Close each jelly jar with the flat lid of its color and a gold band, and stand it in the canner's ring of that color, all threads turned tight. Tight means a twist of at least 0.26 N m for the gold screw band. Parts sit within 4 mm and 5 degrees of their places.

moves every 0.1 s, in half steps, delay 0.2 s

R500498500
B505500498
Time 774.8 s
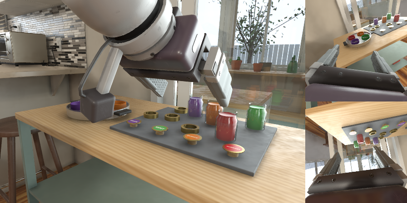C513 R515514326550556566420501560094e480413288 L359517412582518554543543420094e299442401

B516499492
R500500502 L500500502 B531497484
B545496478
B554495474
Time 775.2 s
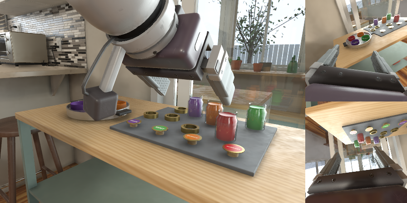C513 R518513327551556565421501562094e483413291 L364516417584517552541543420094e305442408

B557495472
B556495472
B548495476
B536496482
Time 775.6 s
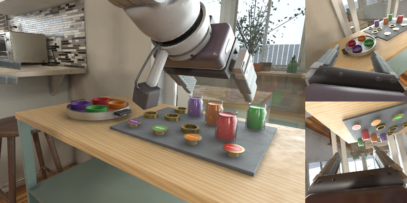C513 R530514336555557561426501567094e491413300 L383517437587518546535543417094e320442427

B521498490
hold
hold
L494496496
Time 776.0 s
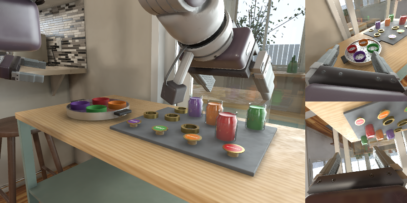C513 R539514341558557558429501570094e498413307 L396517448589519542531543415094e334442444

hold
hold
hold
hold
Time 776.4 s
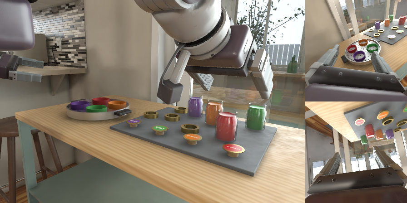C513 R537514340558556559429501570094e498413307 L395516447589518542531543415094e334442444

hold
R494500502500498500500 L504500492496504502500
R490506512496492502500 L512502482490508506496
R474516528490480508500 L530504460478518514500
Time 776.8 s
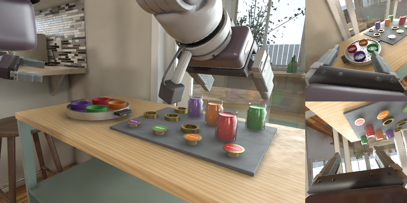C513 R538514340558556559429501570094e498413307 L395517447589518541531543415094e334442444

R456528544482466514495 L547508438468528524496
R434542555472452518500 L557518421462534534500
R416552555462438520497 L559532413462536542496
R408556543452428516500 L557558411466534546500
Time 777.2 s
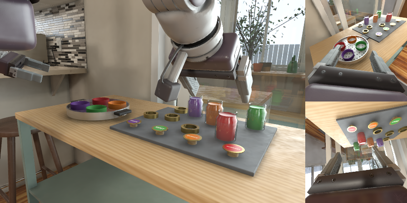C513 R531519347543566562417502556089e499413311 L403518437590536523512529405086e342435445

R412556525446424512496 L553578418472530546500
R424554507444424504500 L541578432480524540500
R442550491444422496497 L528564450488518532500
R466542482444422488500 L512536472
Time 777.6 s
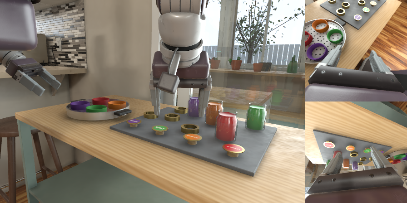C513 R513531356505589545400503506082e501411326 L416532420575566492484506401082e372428445

R490534480444424482496 L502514488498502506497
R514526488448424474500 L498502498500500502497
R534520500452424466497
R552512520456426458500 L498498500
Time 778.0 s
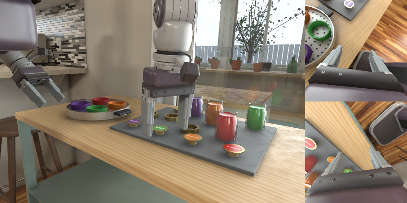C513 R508540353500600506413503450075e500413344 L419539414567573485478500402079e387432443

R562502541462426452497
R567492567470426448500e440540555 Le500500502
R563484587478430446500
R547482592486442454500
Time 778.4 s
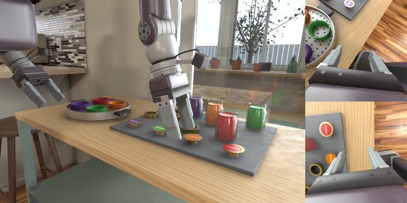C513 R520542359534593484454501411069e487421357 L419539415567573485478500402079e387431442

R529482582494456464500
R514488554498472476500
R504492526500486488497
R502496508500494494500
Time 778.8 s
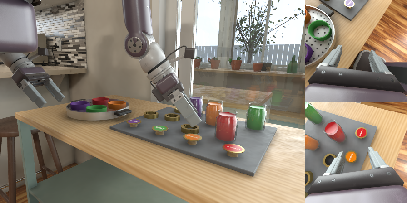C513 R529539377564576494491500400069e478428366 L419539415567573485478500402079e387431442

R500498500502498498500
hold
hold
hold
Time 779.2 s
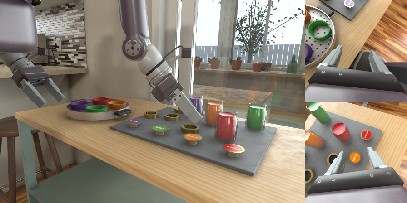C513 R529538380567574497495500400066e477429367 L419539415567573485478500402079e387432443

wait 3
R498498496 L498498498
hold
hold
L498498498
hold
R500504500 L500498500
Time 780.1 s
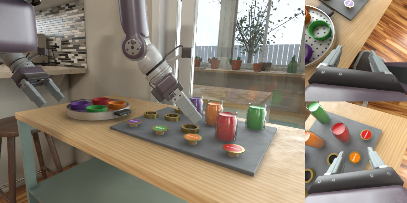C513 R529538379567574497495500400066e477429367 L419539414567573485478500402079e387431443

R506530508 L506496508
R512556516 L512496516
R512560516 L512504514
R508548512 L508510506
R502528504 L502508502
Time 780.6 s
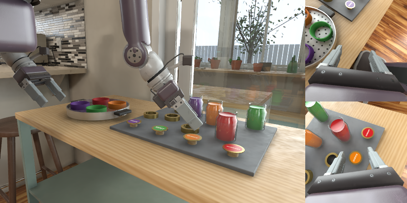C513 R530544381567574497495500400066e479435369 L420538416567573485478500402079e388430442

R498512500500500500481
L496498498
R498500500
hold
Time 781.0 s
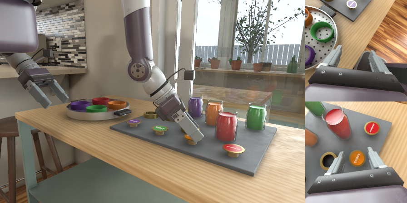C513 R532552383567574496495500400052e480443371 L421540417567573485478500402079e389432442

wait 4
R500498500
R502492508500498500500
R506478522
R514448554500494500500
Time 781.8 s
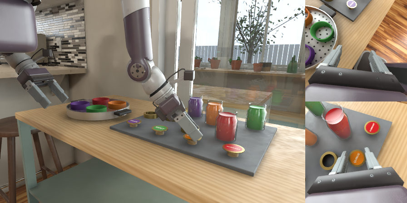C513 R532552383567574496495500400050e480443371 L421540417567573485478500402079e388432442

R523422584500490500500
R529410606500488500500
R531414616502488500500
R531438612502488500500
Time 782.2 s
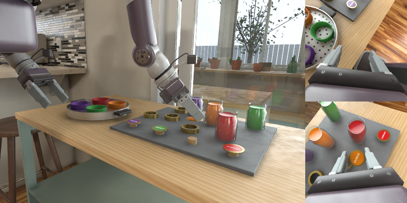C513 R536540397567574500500500400050e479435374 L421540417567573485478500402079e388432442

R529466598500490500500
R521486568500492500500
R510496536
R502498514
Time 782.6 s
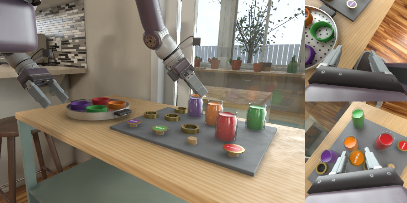C513 R542529419567574504507499400050e479430382 L421540417567573485478500402079e388432442

R498498502502498500500
hold
hold
R508500498
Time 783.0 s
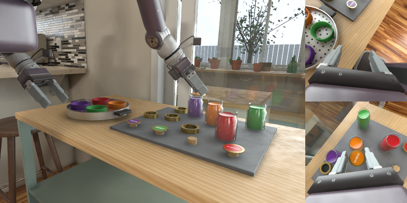C513 R543528422567574506509500400050e480431383 L421540417567573485478500402079e388432442

R518502500
R540508502
R560510503
R562512503
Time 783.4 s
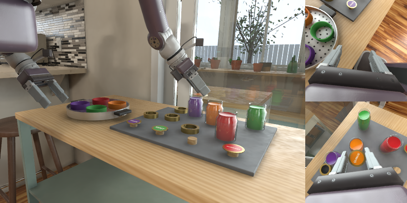C513 R545529422567574506509500400050e481432383 L421540417567573485478500402079e388432442

R552510504
R530512500
R510514500
R500510500
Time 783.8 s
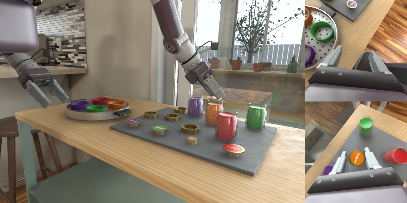C513 R558532423566574506509500400050e488438383 L421540417567573485478500402079e388432442

R498504498500500498527
R498500498
hold
hold
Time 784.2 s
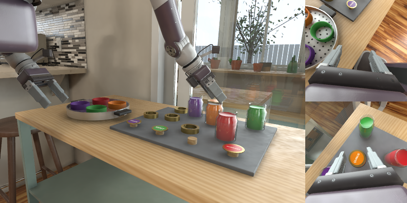C513 R558534423567574506509500400075e489441383 L421540417567573485478500402079e388432442

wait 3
R498506498
R498518498
R498540498
R496558498
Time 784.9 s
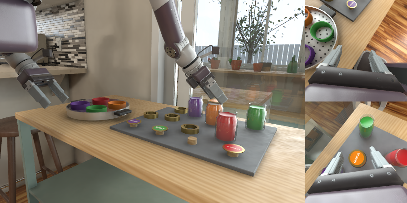C513 R558535423567574506509500400077e489442383 L421540417567573485478500402079e388432442

R496554498
R496538498
R496518498
R498504498
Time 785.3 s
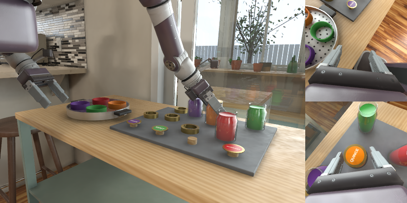C513 R558546423567574506509500400077e489451384 L421540417567573485478500402079e388432442

hold
hold
R498498498500500500460
R498498498500500500460
R498498498500500500460
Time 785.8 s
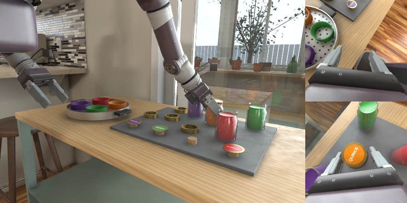C513 R558548423567574506509500400077e489453384 L421540417567573485478500402079e388432442

R498498498500500500490
R498498498500500500490
R498498498500500500490
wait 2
R498496500
R498486500
R498472498
R500450498
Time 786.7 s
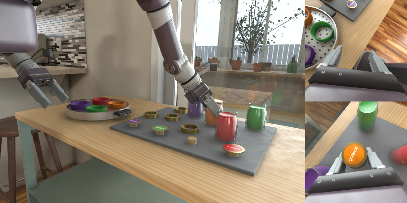C513 R558548423567574506509500400059e489453384 L421540417567573485478500402079e388432442

R498438498
R498452498
R498476498
hold
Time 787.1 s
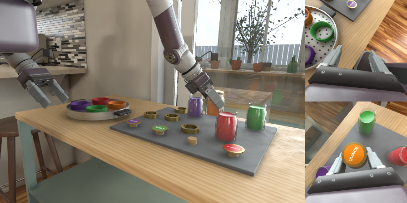C513 R558538423567574506509500400059e488444384 L421540417567573485478500402079e388432442

hold
hold
hold
hold
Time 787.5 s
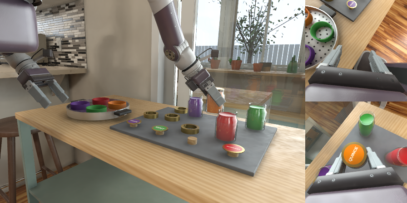C513 R558537423567574506509500400059e488443384 L421540417567573485478500402079e388432442

hold
R488496498500498500500
R474496496500496500500
R442496491500492500500
R412496487500486500500
R390496483500484500500
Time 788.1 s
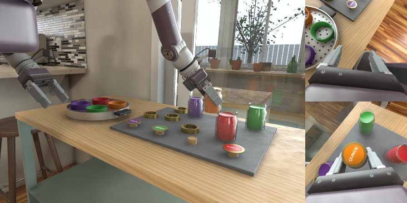C513 R552537422567574508512500401059e485441383 L421540417567573485478500402079e388432442

R380498483500482500500
R376498483500480500500
R376500483498480500500
R376500481498482500500
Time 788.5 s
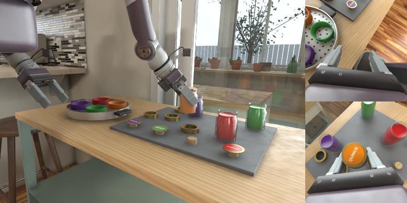C513 R531537420566574516524500403059e476435381 L421540417567573485478500402079e388432442

R378498481500482502500
R378498483500480502500
R378498483500480500500
R376500483498480500500
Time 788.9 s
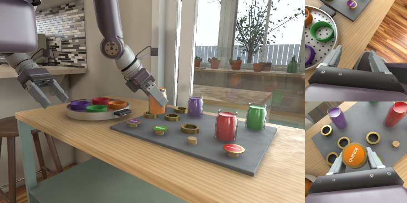C513 R504537417563574525537500407059e461431379 L421540417567573485478500402079e388432442

R378500483498480500500
R378510483500480500500
R380524483500482500500
R392542485500482500500
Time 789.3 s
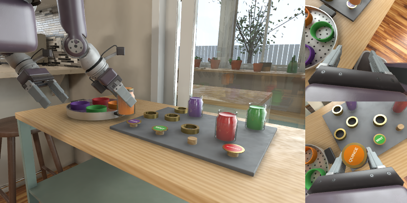C513 R478537414559574534550500414059e445428377 L421540417567573485478500402079e388432442

R412556489500484502500
R444552490500490502500
R472536494
R490518496
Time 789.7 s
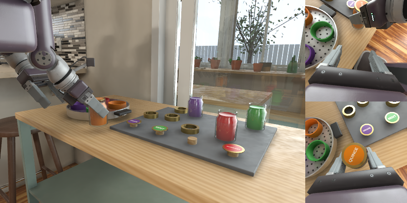C513 R456547412554574541560500420059e428435377 L421540417567573485478500402079e389432442

R496506498500498500500
hold
hold
R500500498
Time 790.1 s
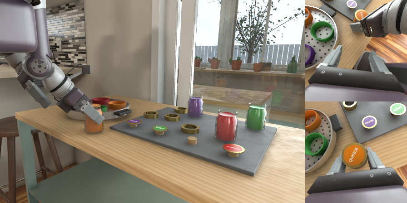C513 R454551412553574541561500421059e426440378 L421540417567573485478500402079e388432442

R500504498500500500515
hold
hold
hold
hold
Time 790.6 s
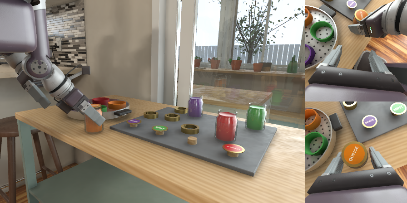C513 R454552412553574541561500421074e425441378 L421540417567573485478500402079e388432442

R500490496
R500476498
R500450498
R504426498
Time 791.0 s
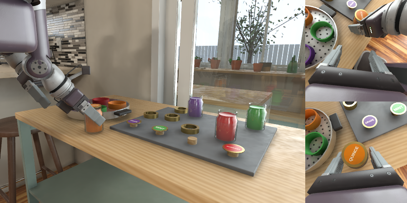C513 R454551412553574541561500421074e426439377 L421540417567573485478500402079e388432443

R516418498496504502500
R534428496492508506500
R566456493486514512500 L504500498500500498500
R594482489482518518500 L510504496498500494500
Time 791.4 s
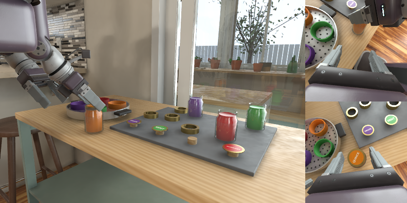C513 R456536412553575539560499420074e430423374 L421540417567573485478500402079e388432443

R610498487480522522500 L522510494496500484500
R616502487480522526500 L532516492496500474500
R616502489482522526500 L538518488494500468500
R614500491484522526500 L540520488492500464500
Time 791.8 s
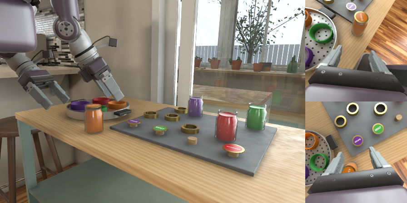C513 R476532410545587522550496413074e450416376 L424542417572567483478500402079e389439444

R600500491488520524500 L536518488494500468500
R588500493492516522500 L530514490496498472500
R580500495494514518500 L526512490496498476500
R578504497496514518500 L520510490496500478500
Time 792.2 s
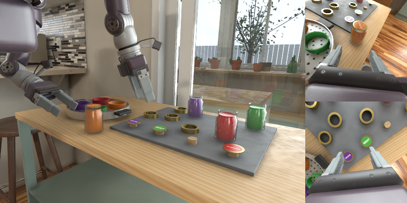C513 R497533408531595508539495408074e468414381 L431546415585550480477500403079e389452445

R578508499498514518500 L516508494496500482500
R578514499498514518500 L512506494498500486500
R582534499500514520500 L508504496498500492500
R582554499500514522500 L504502498
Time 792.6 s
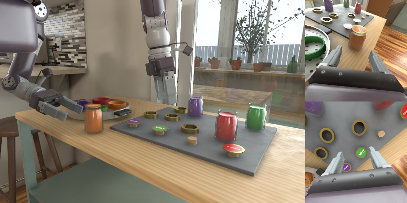C513 R516535406515599501528496404074e488418380 L437548413592534479478500403079e391465444

R562550499502510516500 L502500498500500498500
R534534500502504508500
R512512500502502502500
L496498500
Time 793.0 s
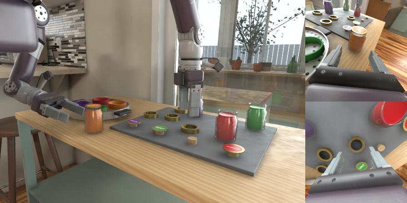C513 R530545406501600500520499402074e498431378 L438549413593531479477500403079e391466444

hold
hold
hold
hold
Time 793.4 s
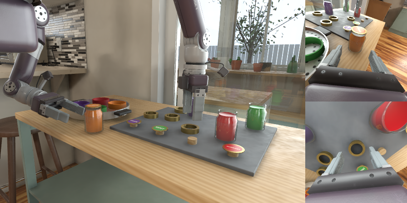C513 R532546406500600500519500402074e500434377 L437549413593531479477500403079e391466444

hold
R498498500
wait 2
R498504498 L504500498
R498514498 L510500496
R496532496 L526500492
R496546496 L542502490
